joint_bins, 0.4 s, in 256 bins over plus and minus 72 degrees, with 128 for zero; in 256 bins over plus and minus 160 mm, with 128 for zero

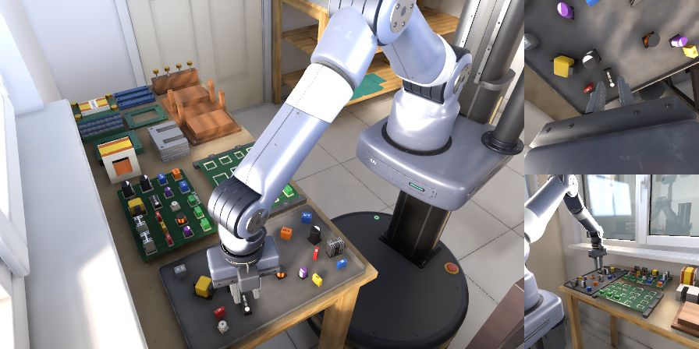R joints -3 61 64 -1 56 119, 623 31 48, 0 -1 -100, -90 43 0, 25. Torso joints 487. Base. Camera 832 337 655, -48 -58 -66, -76 65 -2

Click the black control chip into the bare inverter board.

128 130 127 128 127 128 57 128 128 128 128
